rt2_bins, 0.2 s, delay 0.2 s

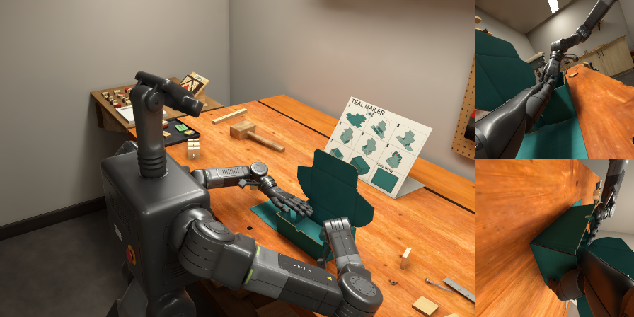R 561 -94 33, 74 -7 -67, -8 98 -19, 3, tips 17 41 123, 21 60 125, 3 58 125, -12 56 122, -28 57 109. L 497 117 14, -10 -57 -82, -22 82 -54, 30, tips 55 -104 74, 27 -144 97, 4 -154 102, -18 -145 97, -41 -122 86. Base. Camera -318 -867 934, 47 75 -46, 85 -53 0

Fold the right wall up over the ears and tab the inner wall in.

0 128 128 128 128 128 128 255 128 128 128 128 128 128 128 128 128 128 128 128 128 128 128 128 128 128 128 128 128 178 128 128 128 128 128 128 128 128 128 128 128 128 128 128 128 128 128 128
